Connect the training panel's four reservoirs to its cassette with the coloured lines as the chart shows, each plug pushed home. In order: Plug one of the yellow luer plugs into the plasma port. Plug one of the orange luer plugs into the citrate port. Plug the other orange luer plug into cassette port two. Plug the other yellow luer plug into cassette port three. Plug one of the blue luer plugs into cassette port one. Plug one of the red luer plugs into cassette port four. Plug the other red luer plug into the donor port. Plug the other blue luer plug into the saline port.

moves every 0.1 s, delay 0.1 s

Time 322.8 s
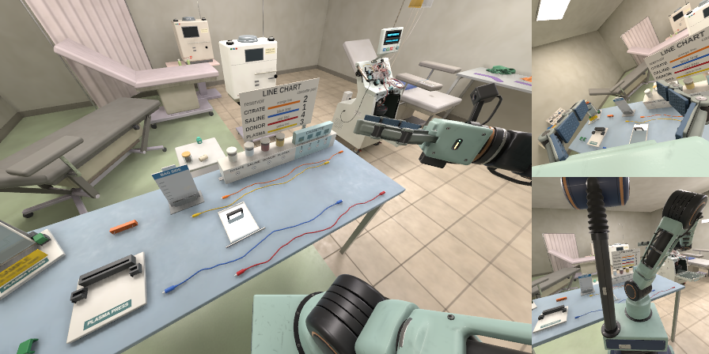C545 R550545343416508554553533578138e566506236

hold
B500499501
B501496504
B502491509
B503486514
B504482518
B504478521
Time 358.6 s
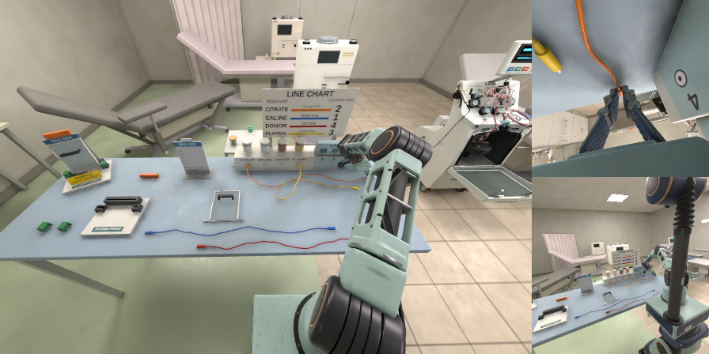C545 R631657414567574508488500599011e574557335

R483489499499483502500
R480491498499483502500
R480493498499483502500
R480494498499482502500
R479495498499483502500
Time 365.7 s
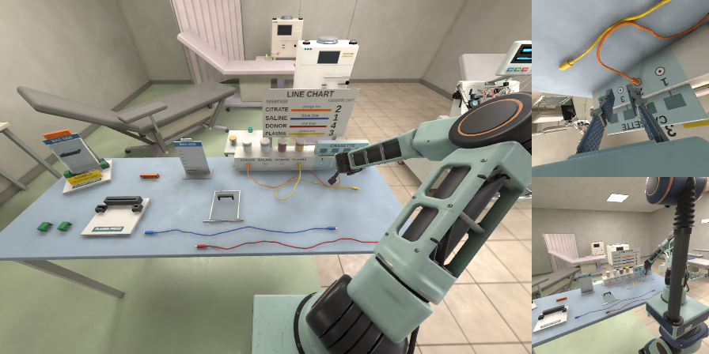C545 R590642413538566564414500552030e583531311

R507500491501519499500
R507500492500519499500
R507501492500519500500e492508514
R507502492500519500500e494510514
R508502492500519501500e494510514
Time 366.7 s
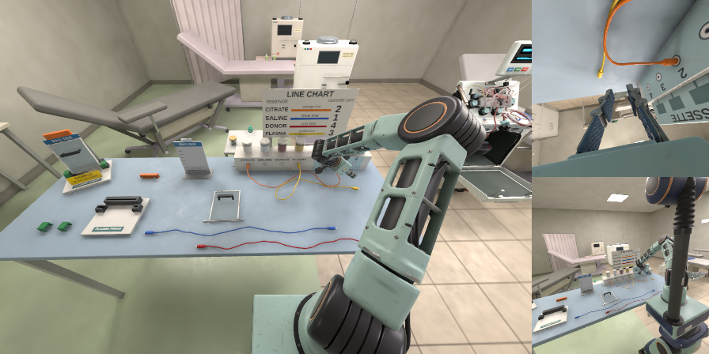C545 R598644403570567522469500595030e574540326

R506506494500519504500
R506507495500518504500
R506509495500518504500e502520511
R506509496500518504500e502521510
R505510497500517504500e501521510
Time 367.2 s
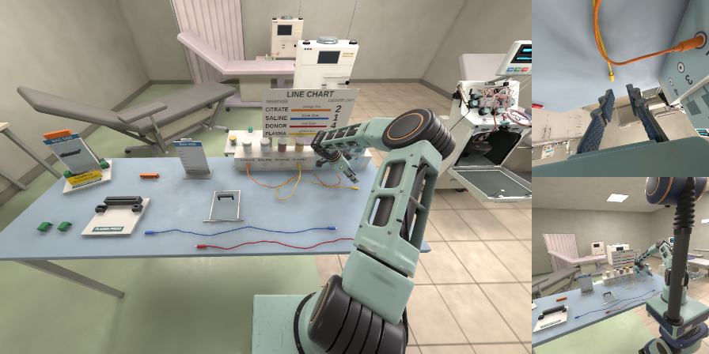C545 R601647400569572499501500600030e574548330

R505513498500513503500
R505513498501509502500
R503507499
R500502500500501500500
hold
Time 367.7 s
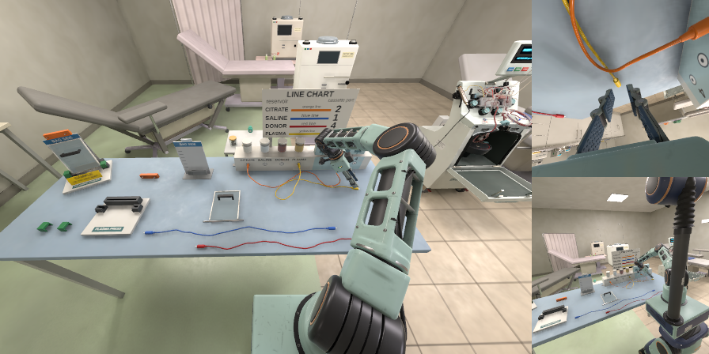C545 R603653399564575485523500597030e575557334

hold
hold
hold
R500499501
hold
hold
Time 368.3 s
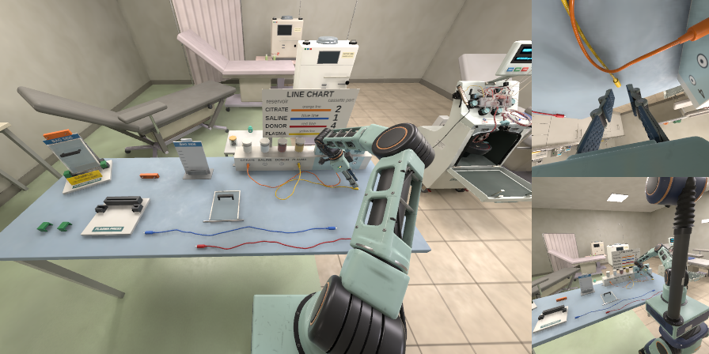C545 R603653399564575485523500597030e575557335

R503509497500496500492
R505518494500494500500
R506520494500495500500
R505515498
R503509499
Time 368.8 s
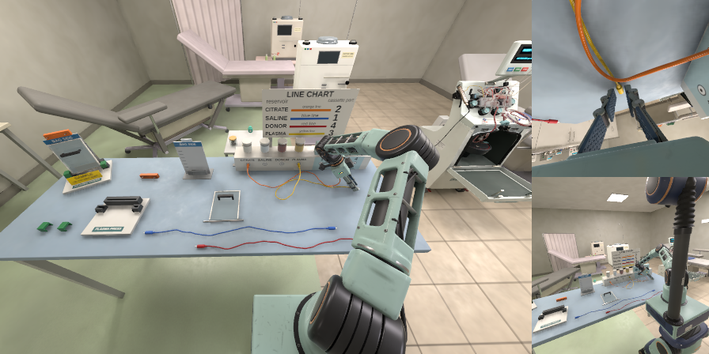C545 R605660397565575489516500599022e577558334

hold
hold
R501504500500500501478
hold
hold
hold
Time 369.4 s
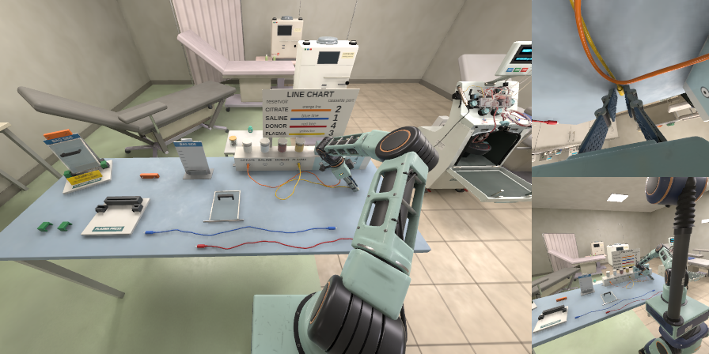C545 R606660397565575489517501599012e577558334

hold
hold
hold
hold
hold
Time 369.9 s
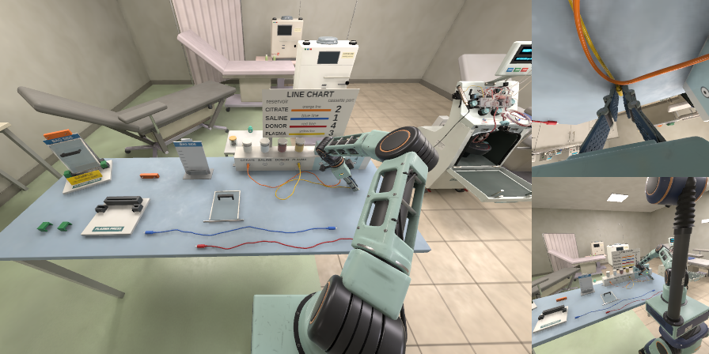C545 R606660397565575489517500599011e577558334

hold
R500494501501496500500
R500487501501492500500
R500484501500488500500
R500487502499484500500
R499490503500482500500
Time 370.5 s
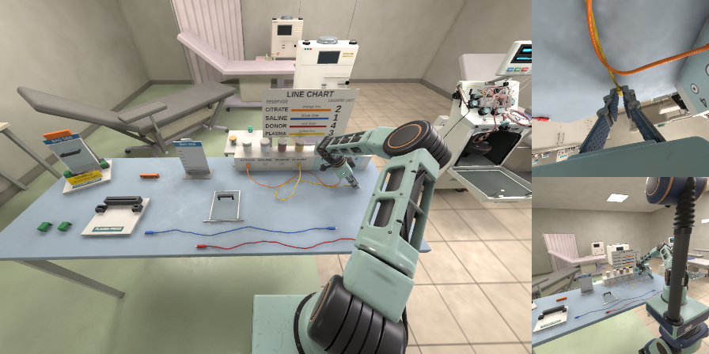C545 R606655398566575499502500600011e579550329

R499490504500482500500
R499490505500481500500e508484483
R498492506500482500500e509486483
R498493507500482500500
R497493508500481500500
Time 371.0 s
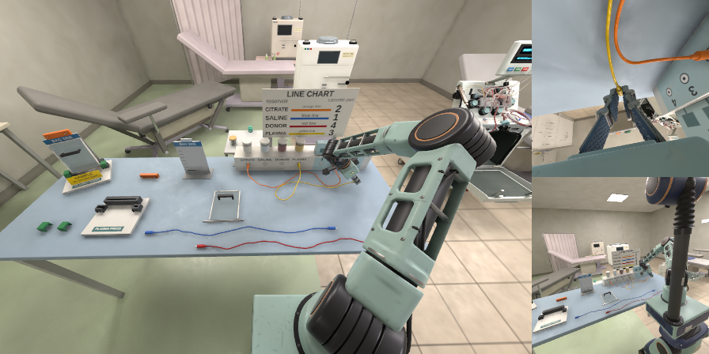C545 R605650400562575522467500595011e583540320

R497494508500481500500
R498495509500481500500
R498496510500482500500
R498497510500482500500e509495486
R497497509500481500500e510497486
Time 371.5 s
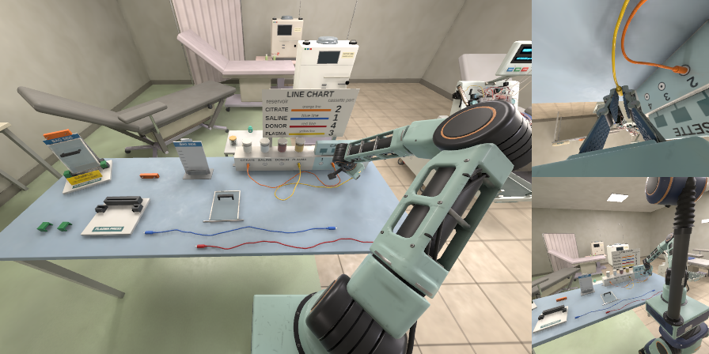C545 R603647405551575542436500577011e586535312

R497498510500481500500e510498486
R498498510500482500500
R499499510500482500500
R499499510500481500500
R498500510500481500500
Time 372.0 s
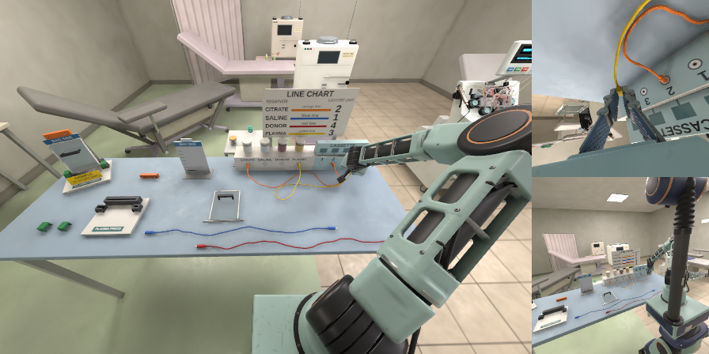C545 R602646410535575555415500553011e590534307

R499500510500482500500
R499501510500482500500
R499501510500481500500
R498502510500481500500
R498502511501482500500
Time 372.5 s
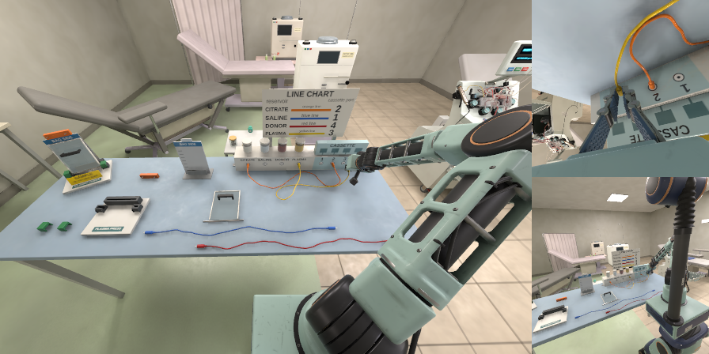C545 R601647416510576565401500516011e587533309

R498501511501485500500
R499501509500491500500e485501516
R499501506
R499500503
hold
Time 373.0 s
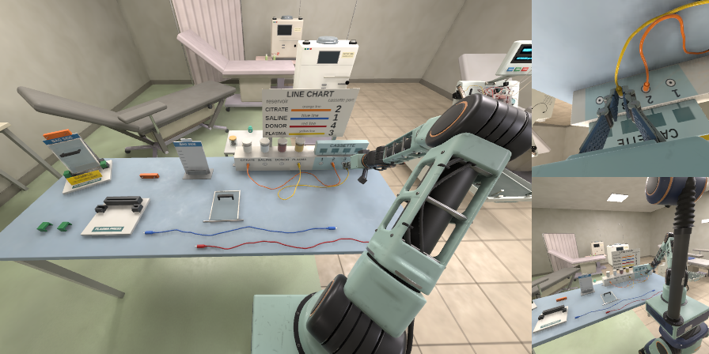C545 R601648421499575566400500498011e581533315

hold
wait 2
R500502502500499500500
R500503504500498500500
R500503505
R501503505
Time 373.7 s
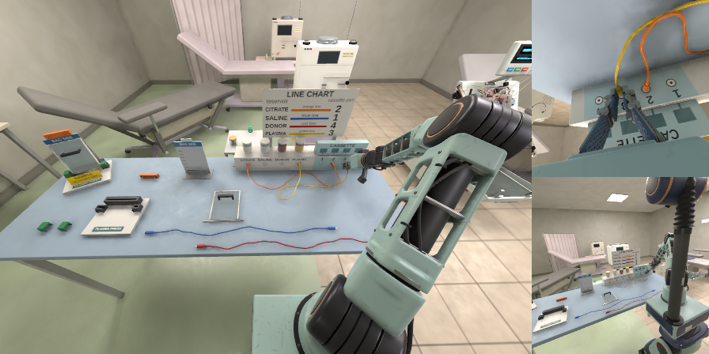C545 R601648422497575566400500496011e580535317

R501502505
R500501505501500500500
R499500506
R499498507501500500500
R498498508502499500500
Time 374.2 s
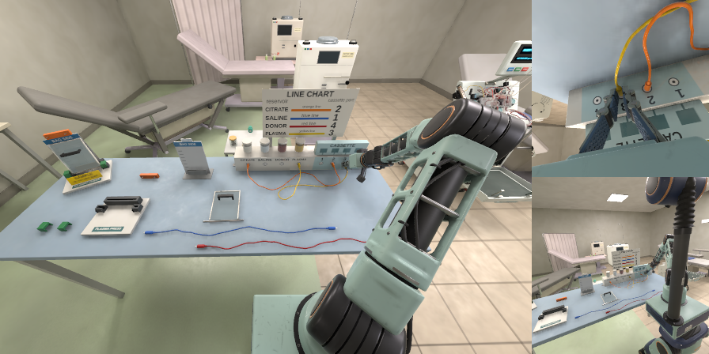C545 R601649425497575566400500497011e580536318

R497497510
R497497513
R497496515503500500500
R496496517
R496495519504499500500
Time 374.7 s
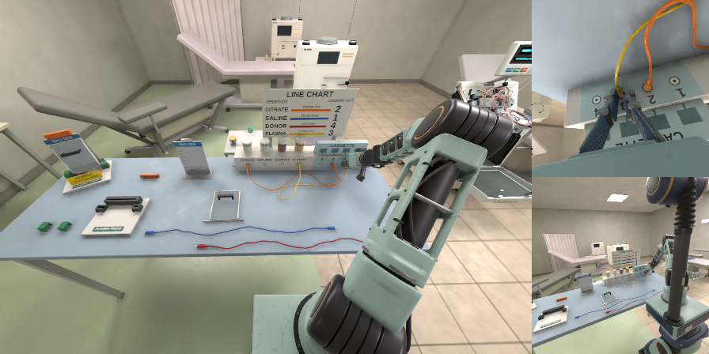C545 R601649426497575566400500496011e579537320

R496495520
R496495517
R497496510503500500500
R498497505502500500500
R499498500501500500500
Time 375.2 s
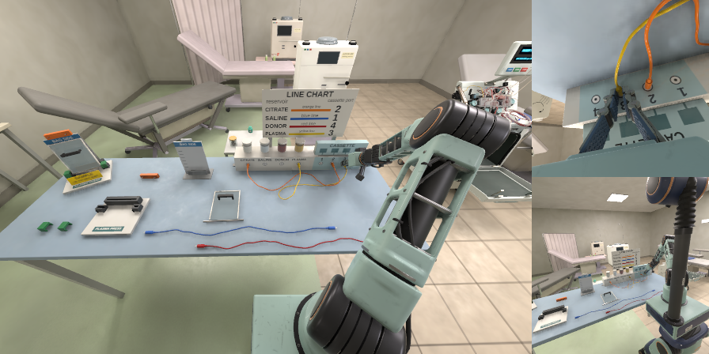C545 R601649427498575566400500497011e579537320

R500499496500500500500
hold
R499499496
hold
hold
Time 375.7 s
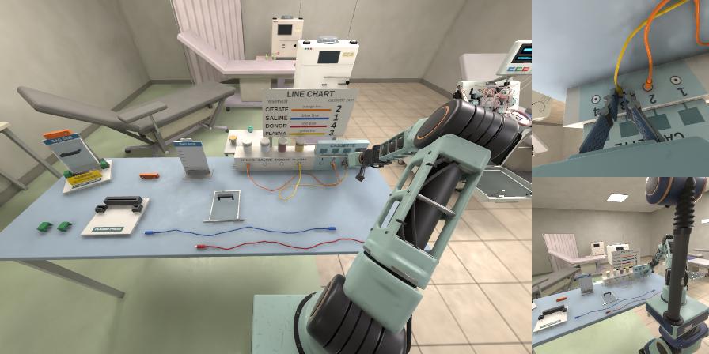C545 R601650426498575567400500497011e580537319

R500499499500500500500
hold
hold
hold
R500500500
hold
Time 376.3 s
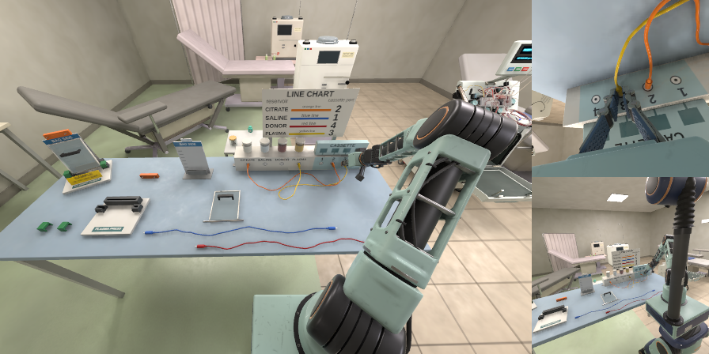C545 R601650427498575567400500497011e580537319

hold
hold
R500500500500500500518
hold
hold
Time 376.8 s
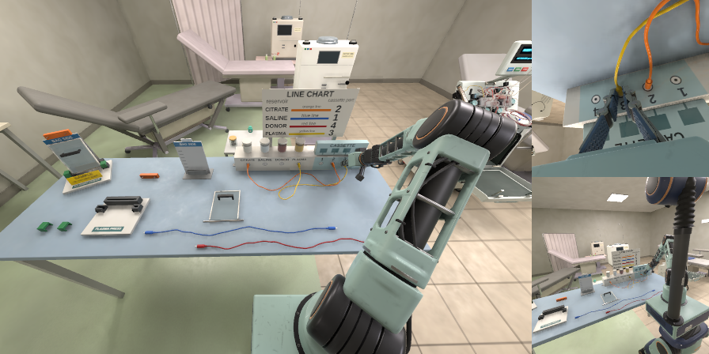C545 R601649427498575567400500497022e580537319

hold
R500498497
R499489487499501501500
R498481476499505501500
R493481471498511500500
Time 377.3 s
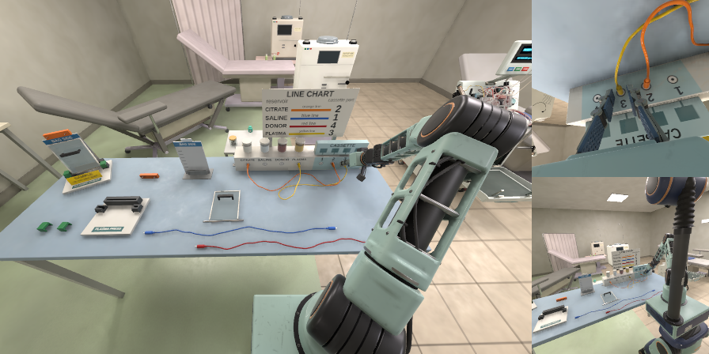C545 R601645421500575566400500500029e579531315

R489488469497515500500
R485493468496517501500
R484495466496518501500
R482496467497517501500e504489479
R481497468498517501500e496488485
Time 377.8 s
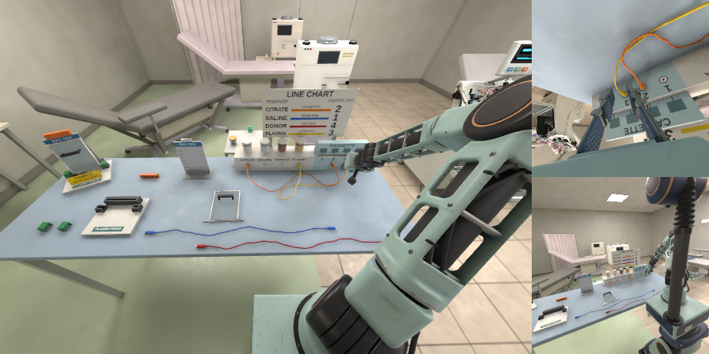C545 R594640406518578560404500528029e580523303

R481498469498518502500e488487492
R480499470498517502500e483487497
R480499469498517501500e482487499
R480499469498518501500e482489500
R480501469498518502500
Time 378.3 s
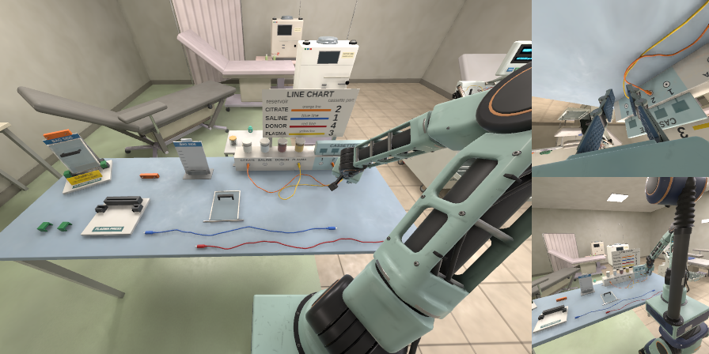C545 R583638386536580547420500561029e573515298

R480502469499518501500
R481502470499518501500
R480503469499518501500
R480504469499518500500
R480504469500518500500e490501510
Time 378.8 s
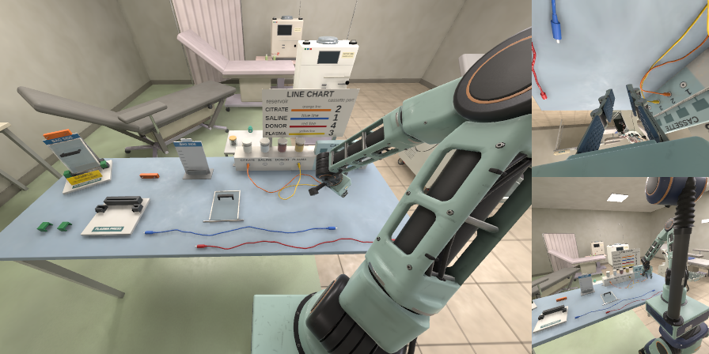C545 R573639370548581534442500582029e565512299

R480505469500518500500
R481507469500518500500
R481508469500518499500
R482510469499518499500
R484515471499517499500
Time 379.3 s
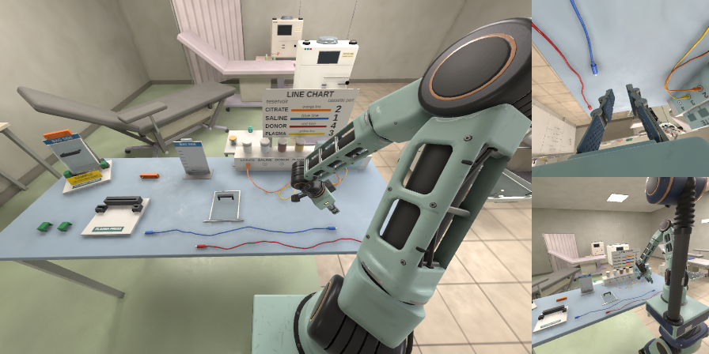C545 R563642353558580517473499596029e559513306

R488519474500516499500
R496522484500513499500e504521524
R503521493500509500500e507521521
R504514498
hold
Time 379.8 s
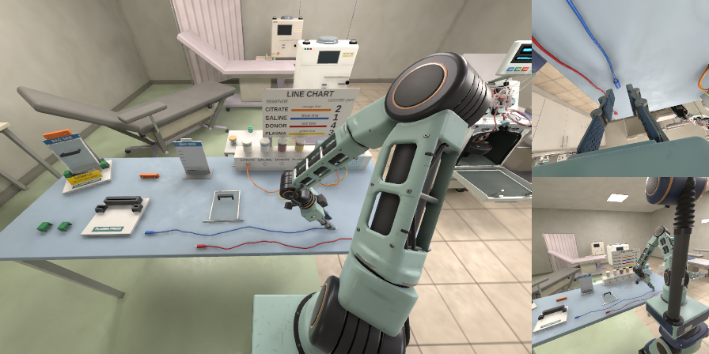C545 R560652343561579503496500600029e558522318

hold
hold
R504508499499500500492
R507515497
R507516498
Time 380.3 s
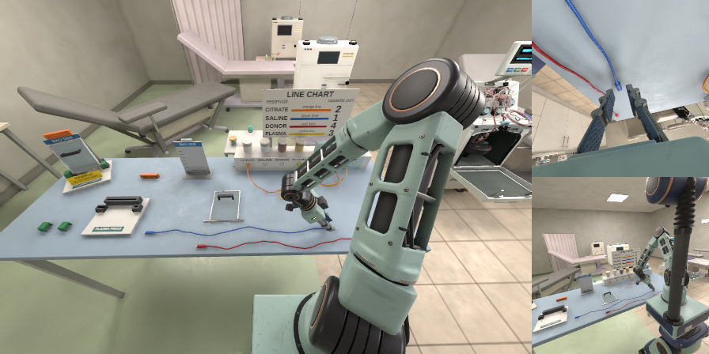C545 R561655343561579502497500600024e559524320

R505513499
R502507500
hold
R500502500500500500479
hold
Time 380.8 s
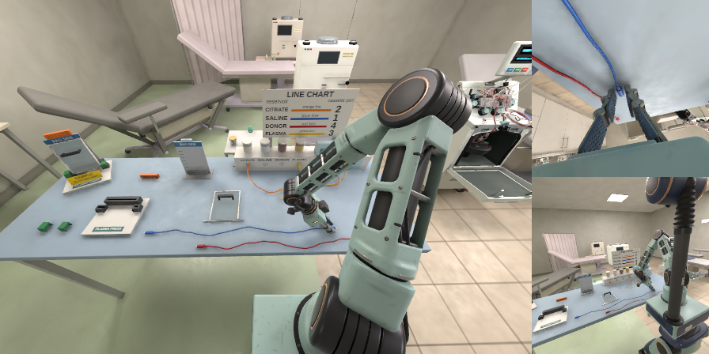C545 R563659343561579502496500600021e560528323

hold
R500501502
hold
hold
hold
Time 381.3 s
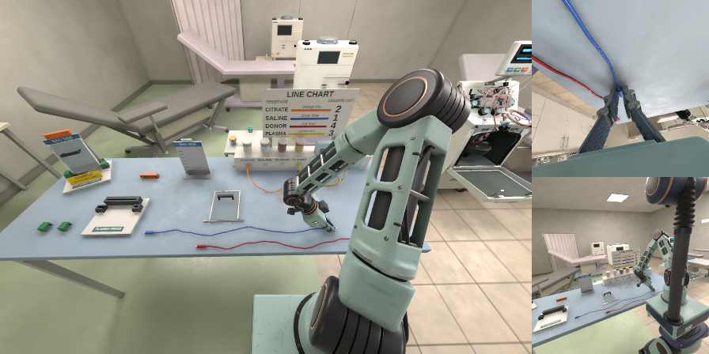C545 R563659342562579502496501600011e560528323

hold
R500489503501497500500
R501477506501493500500
R502473512500488500500
R503476521500484500500e500480476
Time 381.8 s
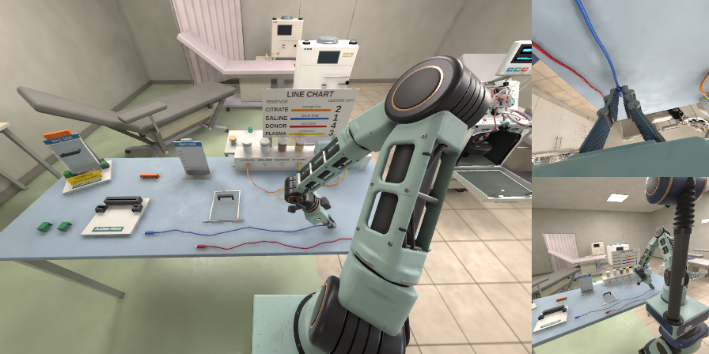C545 R563653344561579507489500599011e559523319

R504481527500482500500e503486479
R504485529500482499500
R504488531500482499500
R504490532500482500500
R505491533501481500500
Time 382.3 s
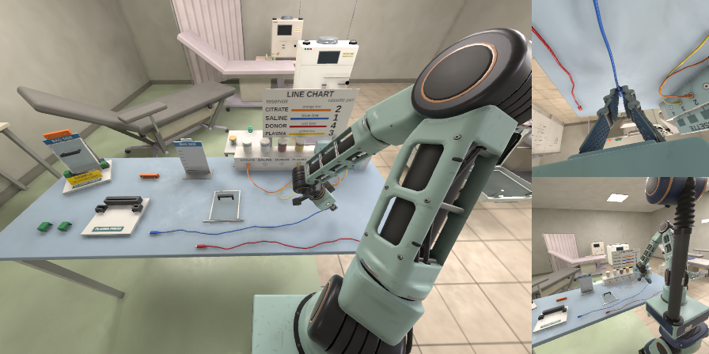C545 R565643362555579528454501589011e560514307

R505493532501481500500
R505494533501482500500e510500493
R505496533500482500500e512502495
R505498533500482500500e512504497
R504500533501481500500
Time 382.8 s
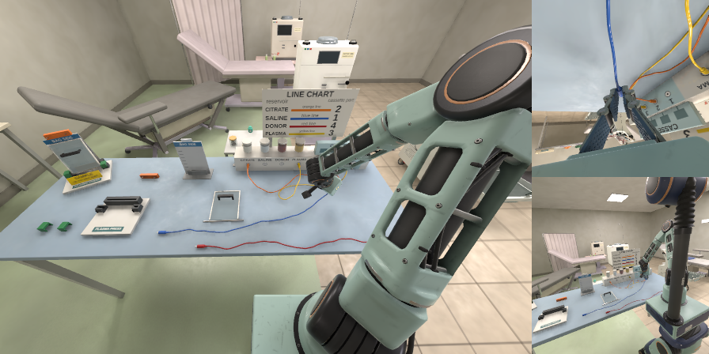C545 R568641380542579545426501568011e565514304

R504502533501481500500
R505503532501482500500
R505504532500482500500
R505505533500482500500e517513505
R504505532501482500500
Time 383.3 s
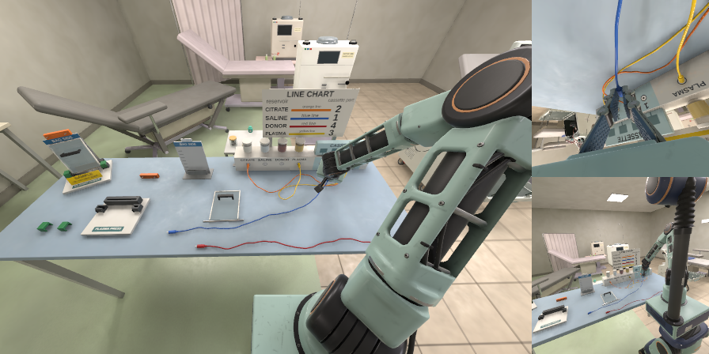C545 R570643396525579555409500541011e570518305

R503506533501481500500
R502506532501482500500
R501506532500483500500
R501505530500484500500
R499505527500486500500
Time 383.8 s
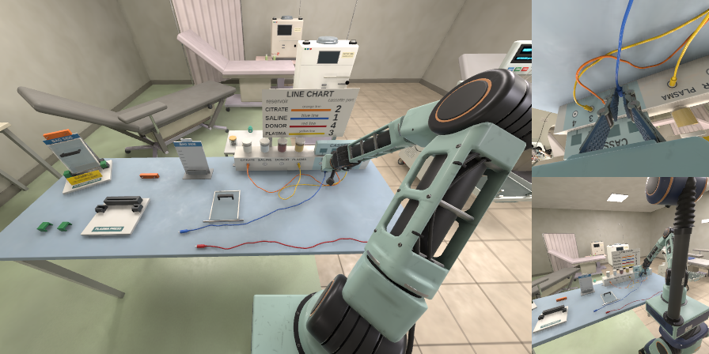C545 R571647416503579561400500505011e573526314

R499503518501492500500
R499500510
R500500503
hold
hold
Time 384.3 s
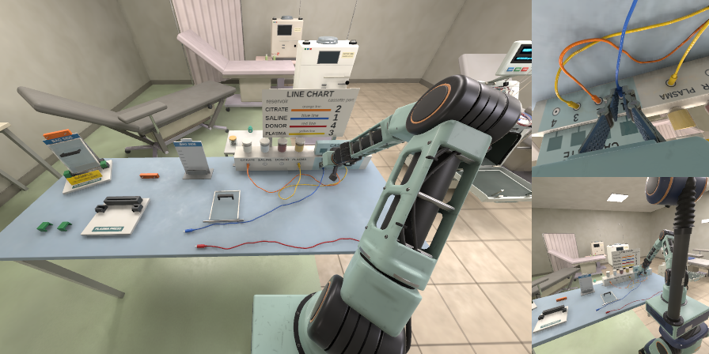C545 R571648421498579562400500498011e571528318

hold
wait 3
R500500499
hold
hold
hold
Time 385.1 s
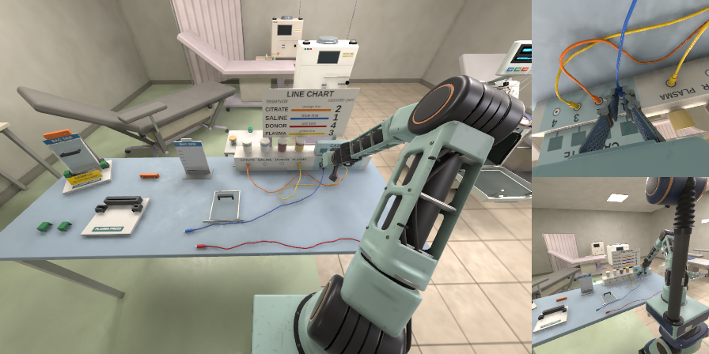C545 R571648421498579562400500498011e571528317

hold
R500501501499499500500
R501502502499497500500
R501502503
R501503504
R500502505
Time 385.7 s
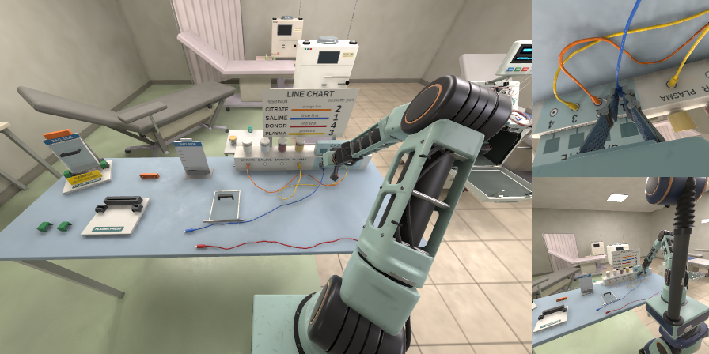C545 R571649422497579561400500495011e569529319

R500502506
R500500506501500500500
R499498507502500500500
R498497509
R498497511502500500500
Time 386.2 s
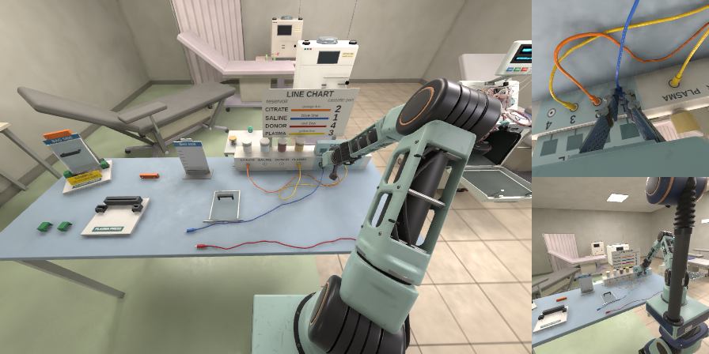C545 R571649424497579561400500495011e568530321

R498496514503500500500
R498496516
R498496519504499500500
R497495521
hold
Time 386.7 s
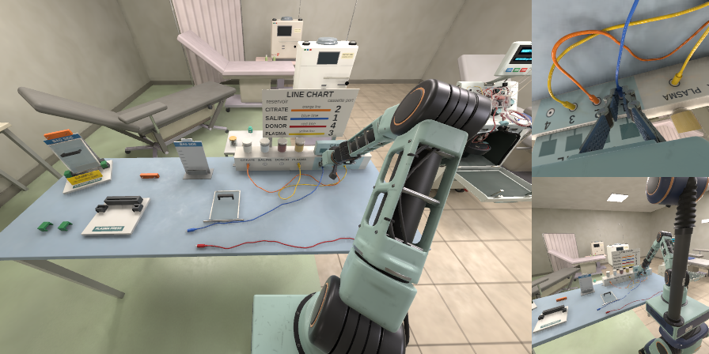C545 R571649426497579561400499496011e566530323

hold
R498497511503499500500
R498498506502499500500
R499499501501500500500
R499500498500500500500
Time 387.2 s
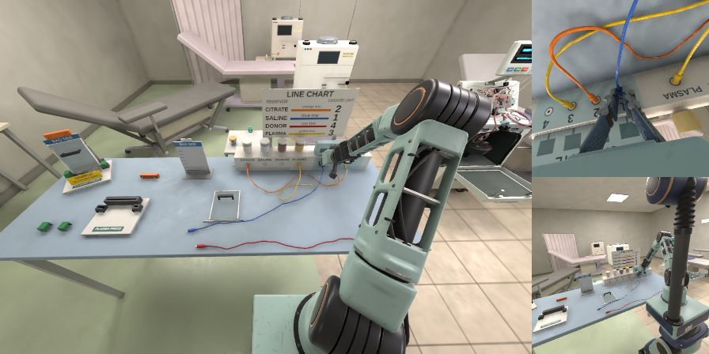C545 R571649425497579561400500496011e567530322

R499500497
hold
hold
R500499499500500500500
hold
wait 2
